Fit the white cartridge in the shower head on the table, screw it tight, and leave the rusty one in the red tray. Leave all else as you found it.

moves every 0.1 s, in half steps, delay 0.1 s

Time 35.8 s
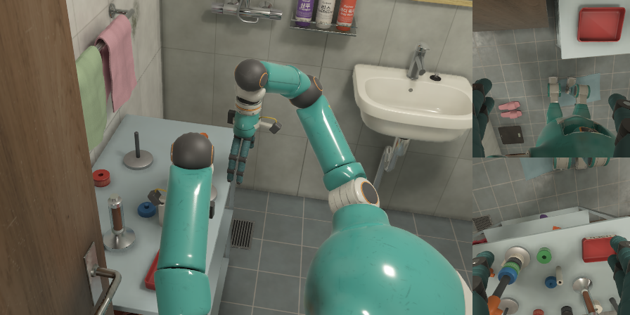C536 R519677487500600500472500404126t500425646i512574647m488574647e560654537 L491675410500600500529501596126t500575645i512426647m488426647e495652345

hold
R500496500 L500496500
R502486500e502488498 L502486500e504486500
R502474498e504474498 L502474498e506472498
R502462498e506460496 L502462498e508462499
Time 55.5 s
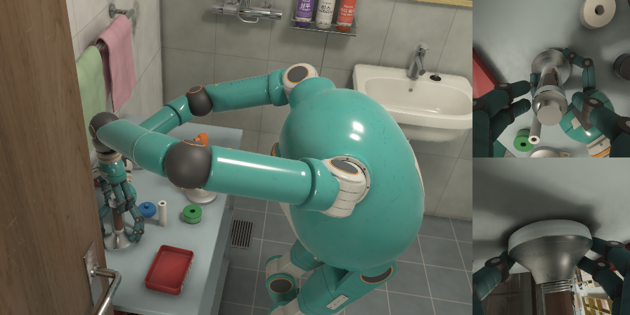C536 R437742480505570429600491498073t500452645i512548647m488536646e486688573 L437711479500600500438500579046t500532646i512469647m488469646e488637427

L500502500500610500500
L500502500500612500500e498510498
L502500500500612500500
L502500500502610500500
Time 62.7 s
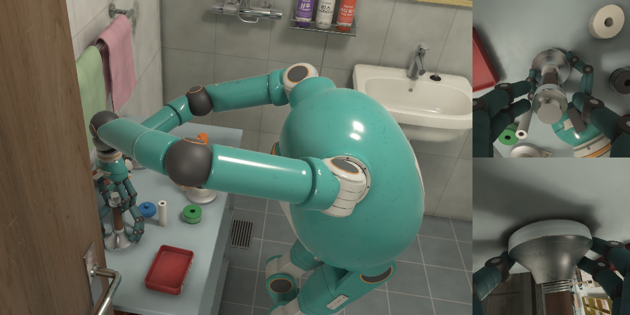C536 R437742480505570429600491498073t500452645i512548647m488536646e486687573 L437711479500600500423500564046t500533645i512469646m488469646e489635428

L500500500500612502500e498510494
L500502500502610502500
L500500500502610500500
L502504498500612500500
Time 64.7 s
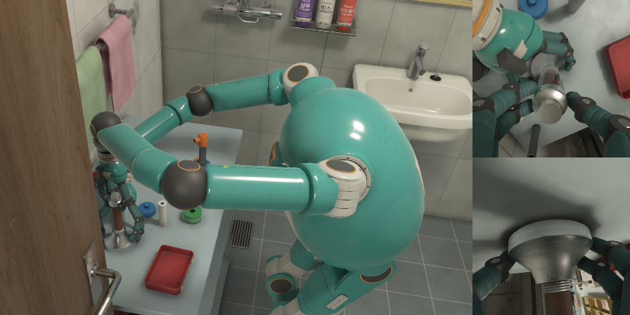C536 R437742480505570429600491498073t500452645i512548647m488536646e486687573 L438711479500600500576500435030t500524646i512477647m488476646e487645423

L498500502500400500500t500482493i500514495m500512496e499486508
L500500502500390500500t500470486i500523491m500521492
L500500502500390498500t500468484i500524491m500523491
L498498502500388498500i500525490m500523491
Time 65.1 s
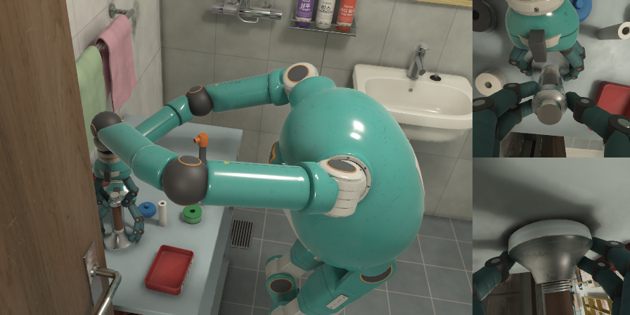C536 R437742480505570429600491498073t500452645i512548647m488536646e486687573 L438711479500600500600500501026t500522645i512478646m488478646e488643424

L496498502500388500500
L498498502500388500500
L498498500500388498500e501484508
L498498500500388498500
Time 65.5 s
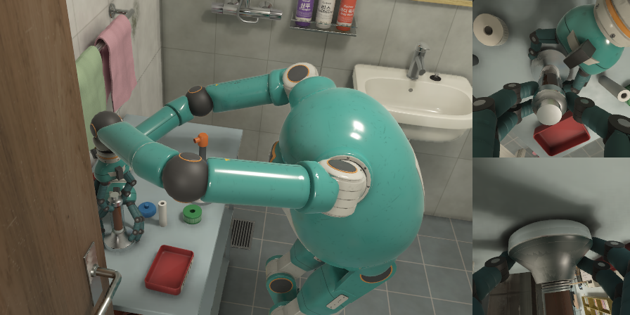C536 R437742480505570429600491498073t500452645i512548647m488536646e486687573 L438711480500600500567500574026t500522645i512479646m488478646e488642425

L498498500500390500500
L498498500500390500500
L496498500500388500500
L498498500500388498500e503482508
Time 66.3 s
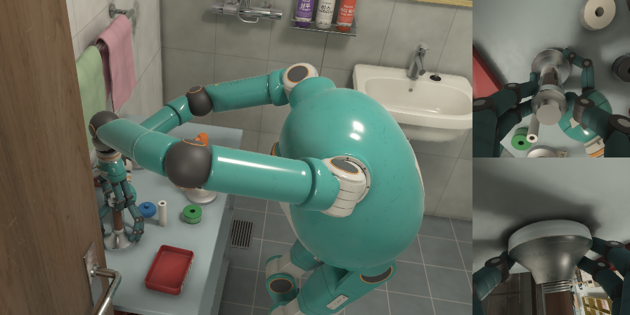C536 R437742480505570429600491498073t500452645i512548647m488536646e486687573 L437711479500600500421500562026t500521644i512479646m488478646e489636428

L500498500500388498500
L500498498500388498500e505478508
L500498498500388500500
L500498500500390500500
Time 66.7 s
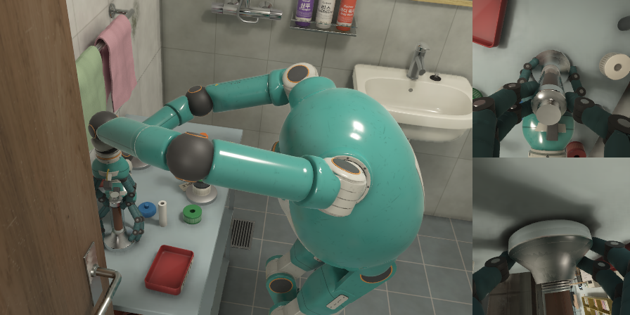C536 R437742480504570429600492498073t500452645i512548647m488536646e486687573 L437710479500600500401500483026t500521644i512479646m488478646e489633429

L502500500500390498500
L502498500500388498500
L502498500500388500500
L502498500500390500500
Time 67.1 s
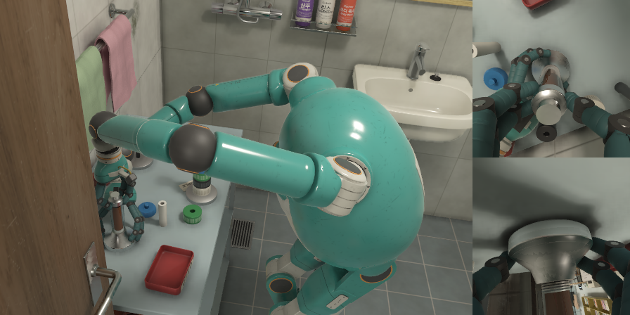C536 R437742480504570429600492498073t500452645i512548647m488536646e486687573 L437710479500600500445500416026t500521644i512479646m488478646e490629431

L502498500500390498500e507478519
L500500502500388498500
L500498502500388500500
L502498502500390500500
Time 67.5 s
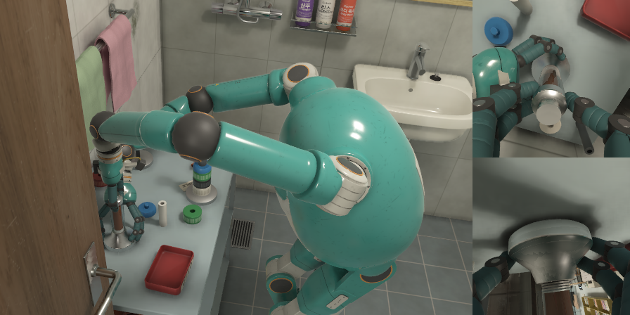C536 R437742480504570429600492498073t500452645i512548647m488536646e486687573 L438710479500600500524500403026t500521644i512479646m488478646e492625435

L500496502500414500500
L500492502500456498500e507486515
L500490500
L498490500
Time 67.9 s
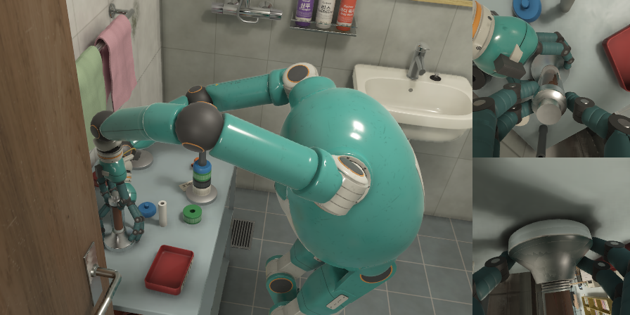C536 R437742480505570429600492498073t500452645i512548647m488536646e486687573 L438710479500600500567500426026t500521644i512479646m488478646e493621438

hold
Lt500470485m500524490
hold
L500496502
L500500502
L500502500t500484494i500513496m500512496
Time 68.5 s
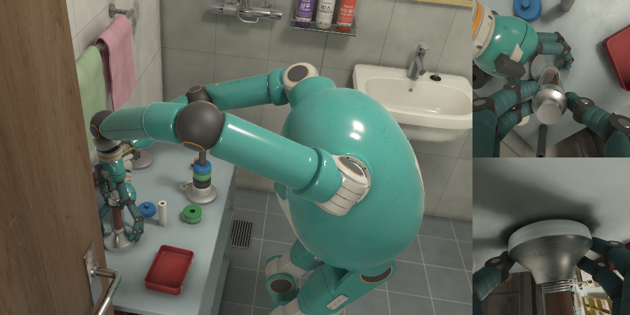C536 R437742480504570429600492498073t500452645i512548647m488536646e486687573 L438710479500600500567500426026t500521644i512479646m488478646e493621439

Lt500501500i500501500m500501500
L500500500t500502500i500499500m500499500
Rt500537493i500470495 Lt500502500i500497500m500497500
Lt500502500i500496500m500496500
Lt500506500i500492500m500493500
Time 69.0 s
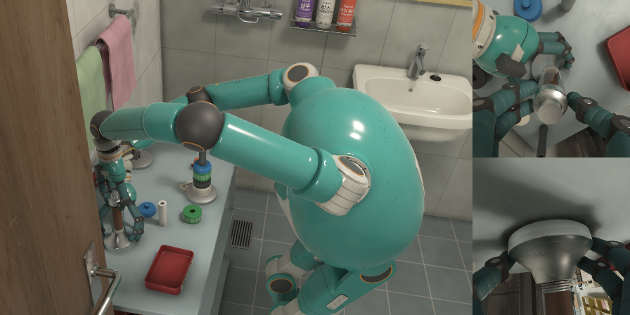C536 R437742480504570429600491498073t500452645i512548647m488536646e486687573 L438710479500600500567500426031t500525645i512476646m488476646e493621439

Lt500507500
hold
Lm500498500
hold
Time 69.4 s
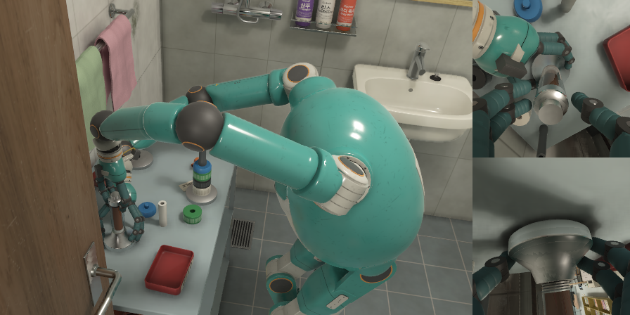C536 R437742480504570429600491498073t500452645i512548647m488536646e486687573 L438710479500600500567500426045t500532645i512470646m488470646e493621439

L500502498500524500500
L500500498500570502500
L498500500500602502500
L498500500500612500500
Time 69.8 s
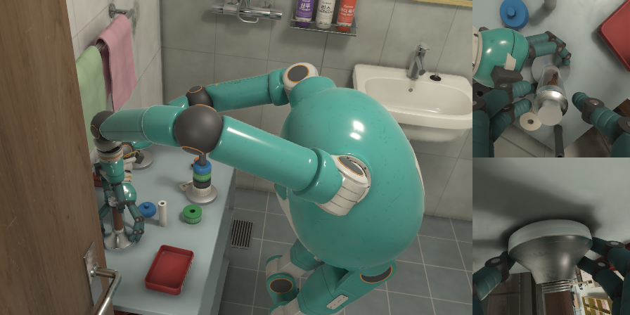C536 R437742480504570429600491498073t500452645i512548647m488536646e486687573 L438710479500600500539500408046t500532645i512469646m488470646e493622437

L498500500500612500500
L498500498500612502500
L498500500500612502500
L500500500500612500500
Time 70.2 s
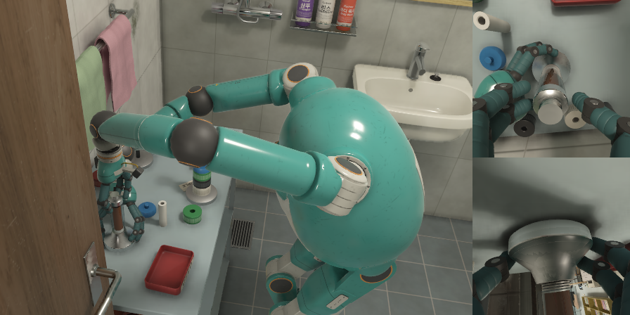C536 R437742480504570429600491498073t500452645i512548647m488536646e486687573 L437710479500600500458500409046t500532645i512469646m488470646e491627433

L498500500500612500500t500496500i500505500m500505500
L498502500500614502500e497512492
L500500500500588502500
L500500502500544500500t500496500i500505500m500504500
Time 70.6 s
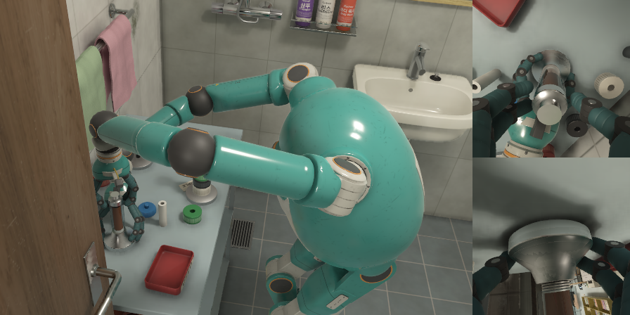C536 R437742480504570429600491498073t500452645i512548647m488536646e486687573 L437710479500600500405500469039t500529645i512473646m488473646e490631430

Lt500496500i500505500m500504500
Lt500496500m500504500
Lt500496500i500505500m500504500
Lt500496500i500499500m500504500
L500500500500478500500t500495499i500505499m500504499
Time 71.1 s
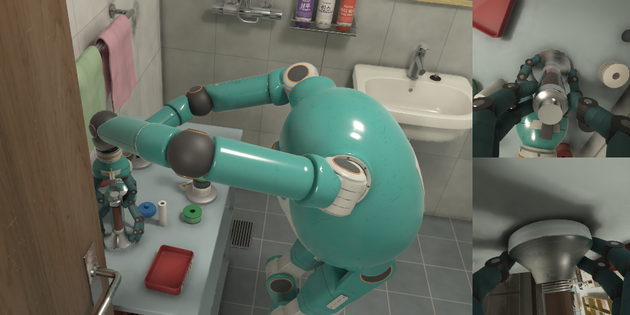C536 R437742480504570429600491498073t500452645i512548647m488536646e486687573 L437710479500600500402500479031t500525645i512477647m488477646e490631430

L500500500500438500500t500483493i500514495m500513495
L500500500500408500500t500472487i500524491m500522491
L500500500500398498500t500470485i500524490m500524490
L500498500500398498500t500470485i500525490m500524490
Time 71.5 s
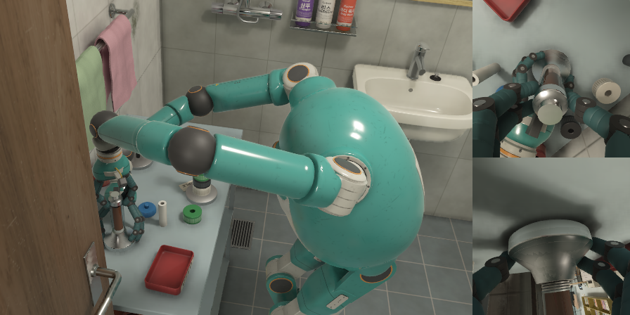C536 R437742480505570429600491498073t500452645i512548647m488536646e486687573 L437710479500600500418500443027t500523645i512479646m488479646e490630431

L498498500500398500500t500471486
L498500500500398500500e505480520
L500500500500398500500
L500500500500398498500
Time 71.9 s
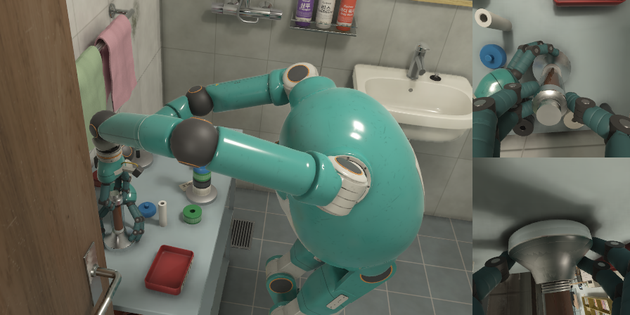C536 R437742480504570429600492498073t500452645i512548647m488536646e486687573 L437710479500600500480500402026t500522644i512479646m488479646e491626434

L500498500500398498500
L498500498500408500500
L500500500500426500500
L502502502500438498500e513472541
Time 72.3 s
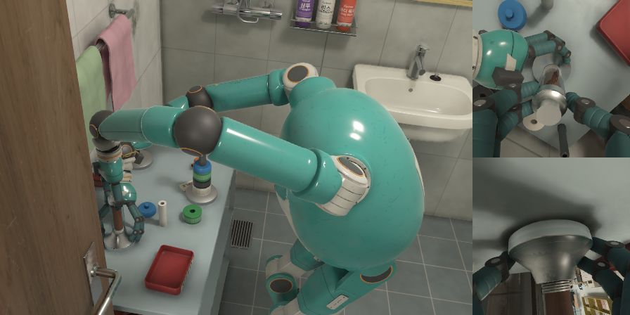C536 R437742480504570429600491498073t500452645i512548647m488536646e486687573 L437710479500600500550500414026t500522644i512479646m488479646e492623437

L500500502500446498500e523458574
L498492500500466500500
L498490500e511486521
hold
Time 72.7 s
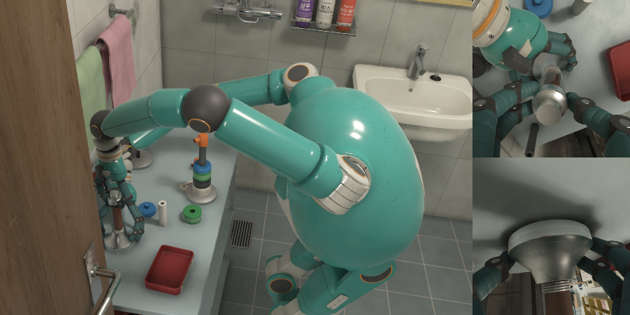C536 R437742480504570429600492498073t500452645i512548647m488536646e486687573 L437709479500600500579500438026t500522644i512479646m488479646e496616447

L500498500
hold
hold
L500478500498506500500
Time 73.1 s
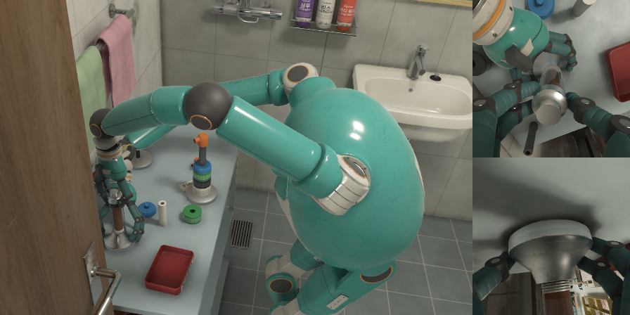C536 R437742480505570429600491498073t500452645i512548647m488536646e486687573 L437709479500600501579500439026t500522644i512479646m488479646e496616448

L498452500500512500500
L498430500500518500500e513476481
L500420500500522500500e510480471
L498414500500524500500e510484469
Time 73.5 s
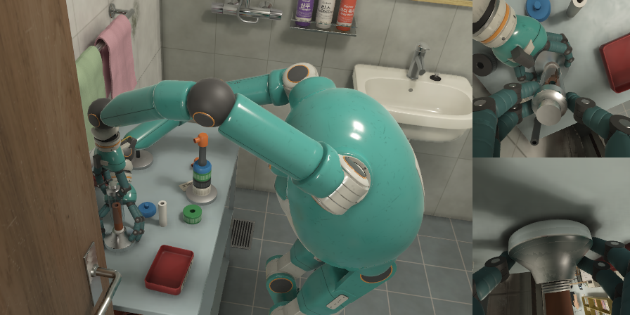C536 R437742480504570429600492498073t500452645i512548647m488536646e486687573 L437700479500600500574500433026t500522644i512479646m488479646e498613446

L496418496500524500500e508488477
L489430479500522500500e508492475
L483454459500518500500e501504462
L475498434502512502500e492516449
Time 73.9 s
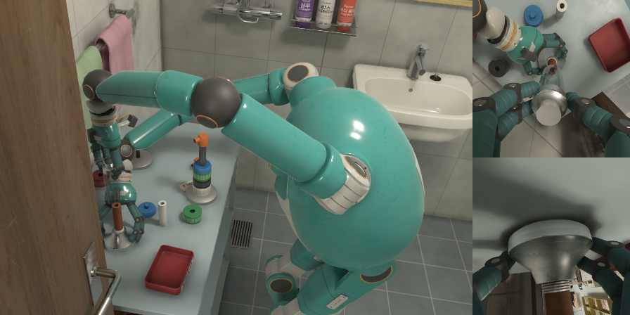C536 R437742480504570429600491498073t500452645i512548647m488536646e486687573 L436682477500600500561500421026t500522644i512479646m488479646e500609441

L470538422502508502500
L473572434502506502500
L479592452
L485602463500502500500
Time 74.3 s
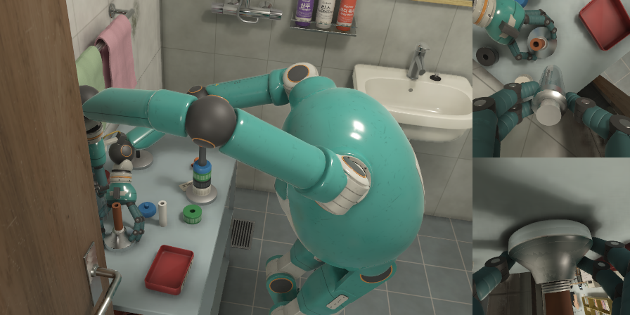C536 R437742480504570429600492498073t500452645i512548647m488536646e486687573 L431688463499600502555502417026t500522644i512479646m488479646e497615430

L487602465500502500500
L488594471
L490582477500502502500
L493568487
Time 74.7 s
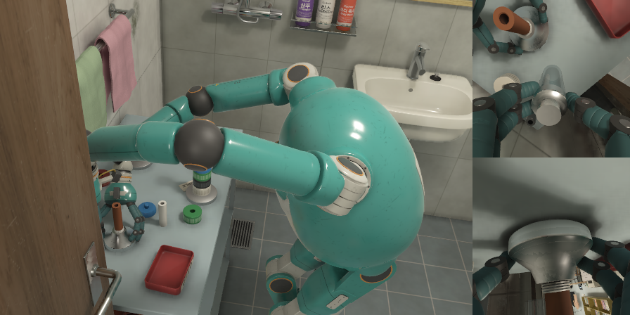C536 R437742480504570429600491498073t500452645i512548647m488536646e486687573 L428710456499600502554502416026t500522644i512479646m488479646e493625427

L498556496
L500542500
L500530500t500478491i500519493m500519493
L500516500t500492497i500507498m500507498
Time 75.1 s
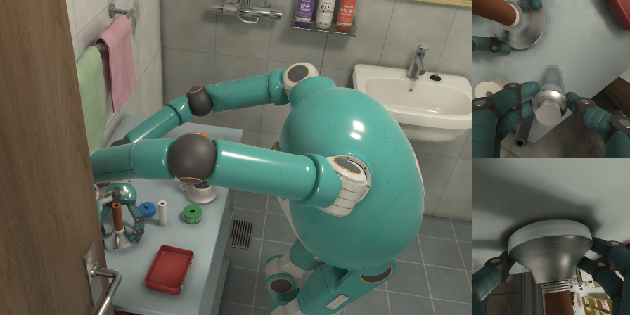C536 R437742480504570429600491498073t500452645i512548647m488536646e486687573 L427722454498600502553502415026t500522644i512479646m488479646e490632426

L500510500t500501500i500499500m500499500
Lt500502500i500498500m500498500
Lt500503500i500497500m500497500
Lt500504500i500496500m500496500
